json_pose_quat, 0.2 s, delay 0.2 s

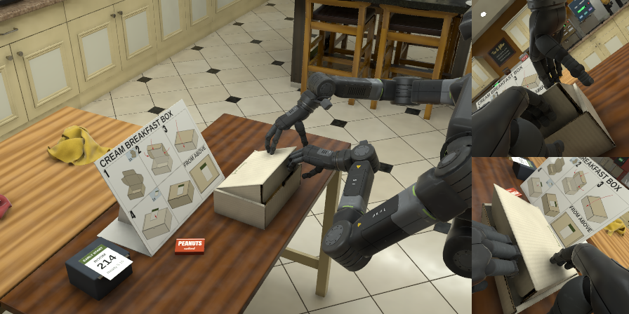R 540 -117 133, -7 12 -99, 78 63 2, 96, tips 15 -12 123, 20 101 126, 4 106 125, -13 107 122, -28 103 103. L 477 -65 102, 56 0 -83, -83 0 -56, 29, tips 15 -24 124, 21 -69 125, 4 -68 125, -12 -70 121, -27 -72 109. Base. Camera 29 1181 969, 40 -75 -53, -88 -47 -1
{"right": {"position": [0.540, -0.117, 0.133], "rotation": [0.056, -0.428, -0.901, -0.037], "gripper": 0.096, "thumb": [0.015, -0.012, 0.123], "index": [0.020, 0.101, 0.126], "middle": [0.004, 0.106, 0.125], "ring": [-0.013, 0.107, 0.122], "little": [-0.028, 0.103, 0.103]}, "left": {"position": [0.477, -0.065, 0.102], "rotation": [0.208, -0.675, 0.677, -0.207], "gripper": 0.029, "thumb": [0.015, -0.024, 0.124], "index": [0.021, -0.069, 0.125], "middle": [0.004, -0.068, 0.125], "ring": [-0.012, -0.070, 0.121], "little": [-0.027, -0.072, 0.109]}, "base": [0.000, 0.000, 0.000]}

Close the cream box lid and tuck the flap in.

{"right": {"position": [0.532, -0.116, 0.117], "rotation": [0.062, -0.426, -0.902, -0.029], "gripper": 0.085, "index": [0.023, 0.092, 0.128], "middle": [0.004, 0.105, 0.125], "little": [-0.028, 0.105, 0.102]}, "left": {"position": [0.467, -0.065, 0.109], "rotation": [0.209, -0.674, 0.678, -0.207], "gripper": 0.035, "middle": [0.004, -0.079, 0.127], "ring": [-0.012, -0.069, 0.121]}}
